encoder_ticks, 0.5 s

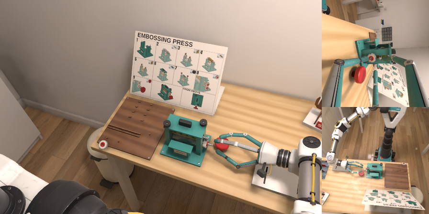R joints 41 55 -43 71 143 -84 -61, 540 -237 78, -2 98 -20, 57 18 80, 49, tips 0 -31 199, 27 16 200, -27 16 200. Torso joints 373. Base. Camera -16 -380 936, 55 37 -75, 47 -88 -9
2512,2679,1555,2852,3678,1091,1350,49,0,-31,199,27,16,200,-27,16,200,373,0,0,2048

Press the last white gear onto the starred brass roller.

2632,2891,1533,3340,3439,1369,1733,49,0,-31,199,27,16,200,-27,16,200,373,0,0,2048
